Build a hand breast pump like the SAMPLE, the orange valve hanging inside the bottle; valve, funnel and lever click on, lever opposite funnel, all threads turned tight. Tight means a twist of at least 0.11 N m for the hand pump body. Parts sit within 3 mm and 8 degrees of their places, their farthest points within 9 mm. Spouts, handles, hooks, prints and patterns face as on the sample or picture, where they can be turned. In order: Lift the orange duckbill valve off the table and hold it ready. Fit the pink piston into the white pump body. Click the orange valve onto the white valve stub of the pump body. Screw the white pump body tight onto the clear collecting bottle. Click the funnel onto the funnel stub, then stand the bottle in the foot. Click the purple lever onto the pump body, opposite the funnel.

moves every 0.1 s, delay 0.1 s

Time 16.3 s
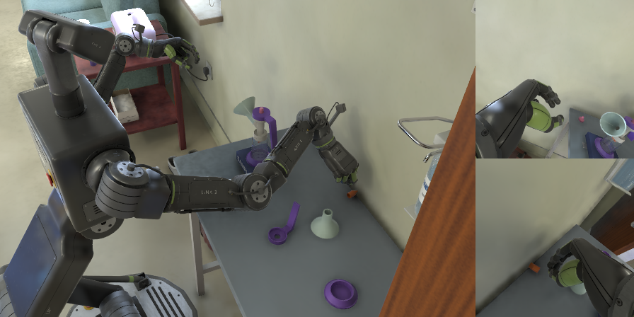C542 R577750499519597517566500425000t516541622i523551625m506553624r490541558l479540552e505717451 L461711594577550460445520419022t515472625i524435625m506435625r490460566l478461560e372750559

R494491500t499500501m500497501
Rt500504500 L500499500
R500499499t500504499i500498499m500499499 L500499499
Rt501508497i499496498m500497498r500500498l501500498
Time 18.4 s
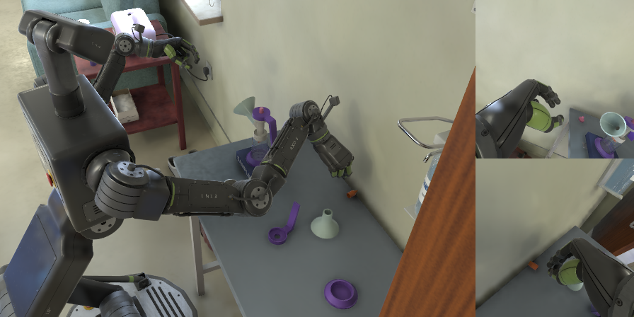C542 R574746500520596519568500427000t515538625i525556627m506548622r491541561l479540555e505719447 L460712594577550460445520419022t515472625i524435625m506435625r490460566l478461560e372750559

Rt501463499i492540497m501499459
Rt501469495i494526495m501505473r500500502l500500502
Ri495513496m501504489r500500502
Rm500502497r500500502l500500502
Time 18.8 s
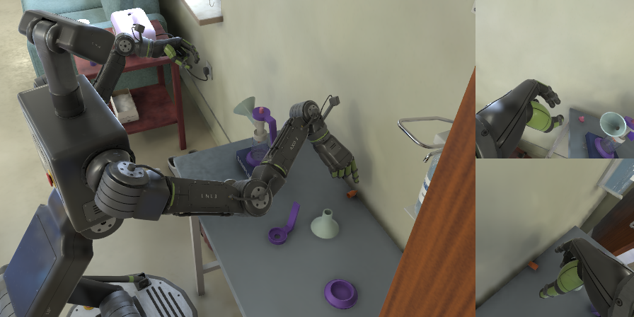C542 R574746500520596519568500427063t515494625i518602625m506542576r490541563l478540557e505719447 L460712594577550460445520419022t515472625i524435625m506435625r490460566l478461560e372750559

Rr500500502
hold
R500500499t500508501i500496501r500499501l501499501
R502505498502501498500t500518502i500489502r500499501
R504510498503503496500i500488501
